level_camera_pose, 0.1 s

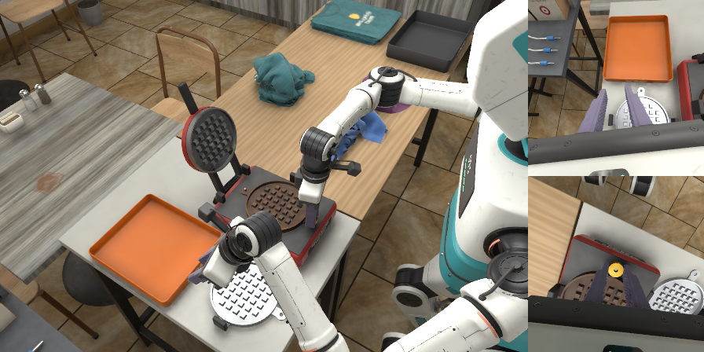R 87 871 644, 0 100 0, -31 0 -95, 28. L -169 788 452, -53 82 22, 39 0 92, 36. Base. Camera 1770, -3 74 67, 100 4 0
R522718411500600500469500405028 L458697363447582522539500592036 B500500500

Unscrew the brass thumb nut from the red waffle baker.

R522718411500600500514500401000
